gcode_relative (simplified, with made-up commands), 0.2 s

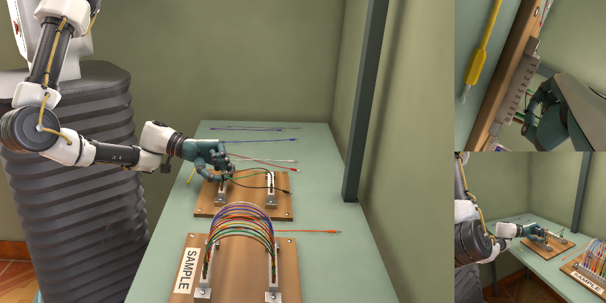R 220 -489 47, -8 -95 -29, 100 -9 0, 0, tips 18 38 107, 19 52 108, 6 46 62, -10 44 56, -22 42 51. Base. Camera -227 -1154 513, 51 74 -44, 82 -57 -1

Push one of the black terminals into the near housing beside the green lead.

G91 G1 X0.3 Y0.8 Z-1.6
